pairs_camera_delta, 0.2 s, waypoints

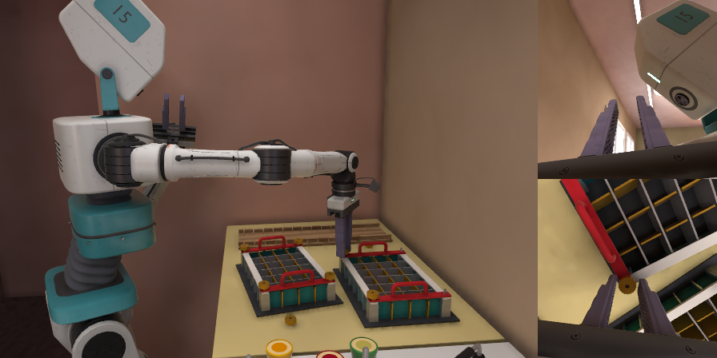R 215 205 1175, 3 98 21, -52 20 -83, 34. L -261 -217 1126, 19 -60 -78, -98 -7 -18, 30. Base. Camera 1347, -3 -98 -21

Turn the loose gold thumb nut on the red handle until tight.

R: position x=+0 y=+0 z=+0 rotation rx=+0.0 ry=+0.5 rz=+0.1 grip=+6 | base forward=+0 left=+0 turn_left=+0.0
